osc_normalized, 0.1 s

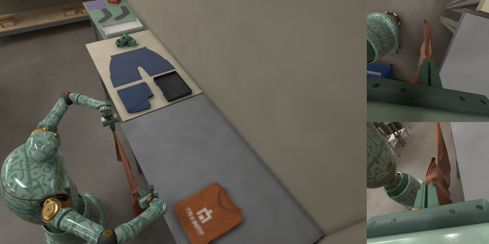R 512 -262 899, -26 83 -50, 97 20 -17, 3. L 513 256 894, 0 -13 -99, 100 0 0, 3. Base. Camera 455 -801 2193, 33 53 -78, 88 -48 4

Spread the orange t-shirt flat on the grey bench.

[0.000, 0.000, 0.000, 0.000, 0.000, 0.000, 0.96, 0.000, 0.000, 0.000, 0.000, 0.000, 0.000, 0.98, 0.031, -0.006, 0.002]
